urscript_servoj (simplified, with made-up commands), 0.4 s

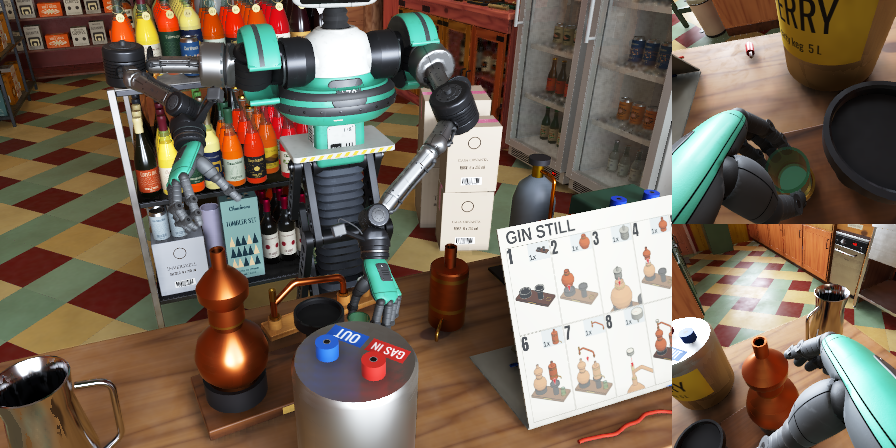R joints 63 102 -68 127 55 -42 103, 458 -374 362, 44 45 -78, 71 -71 -1, 96, tips 15 -12 123, 21 105 124, 3 105 125, -13 106 121, -28 103 103. L joints 78 -1 -118 62 -128 42 -61, 534 -124 90, -3 -43 -90, -94 -29 17, 40, tips 15 -18 124, 21 -74 126, 4 -74 125, -12 -68 122, -28 -70 109. Torso joints 432. Base. Camera 1425 -421 811, -85 24 -46, 29 96 -3
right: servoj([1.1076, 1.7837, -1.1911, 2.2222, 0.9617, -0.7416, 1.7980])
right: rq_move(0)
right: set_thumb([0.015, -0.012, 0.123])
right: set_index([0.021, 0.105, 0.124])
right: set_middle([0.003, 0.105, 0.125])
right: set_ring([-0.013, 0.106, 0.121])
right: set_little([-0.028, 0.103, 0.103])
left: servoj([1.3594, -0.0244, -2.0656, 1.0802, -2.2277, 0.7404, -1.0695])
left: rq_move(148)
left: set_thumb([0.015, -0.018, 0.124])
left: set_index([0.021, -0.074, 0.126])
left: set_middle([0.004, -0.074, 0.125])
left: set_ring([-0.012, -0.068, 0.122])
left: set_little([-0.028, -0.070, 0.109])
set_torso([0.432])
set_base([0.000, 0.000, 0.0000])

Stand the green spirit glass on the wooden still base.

right: servoj([1.1067, 1.7818, -1.1925, 2.2213, 0.9580, -0.7409, 1.8002])
right: set_index([0.021, 0.104, 0.125])
right: set_middle([0.004, 0.105, 0.125])
right: set_little([-0.028, 0.104, 0.103])
left: servoj([1.3216, -0.0255, -2.0377, 1.0504, -2.2517, 0.7393, -1.0899])
left: rq_move(137)
left: set_thumb([0.015, -0.016, 0.124])
left: set_index([0.021, -0.076, 0.126])
left: set_middle([0.004, -0.076, 0.126])
left: set_ring([-0.012, -0.071, 0.122])
left: set_little([-0.028, -0.073, 0.109])
